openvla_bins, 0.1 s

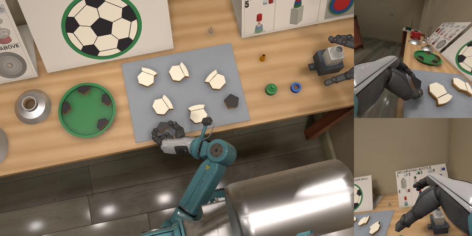R 407 -151 1154, -78 -5 62, 15 -98 12, 96, tips 15 -12 123, 21 106 124, 4 106 125. L -42 30 1350, -36 -53 77, 89 -44 11, 21, tips 15 -22 124, 15 -72 125, 6 -43 70. Base. Camera 1352, 0 -25 -97

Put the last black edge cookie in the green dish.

128 128 128 128 128 128 255 128 128 128 128 128 128 128 128 128 117 127 123 128 130 137 17 128 128 128 128 128 128 128 128 128 128 128 128
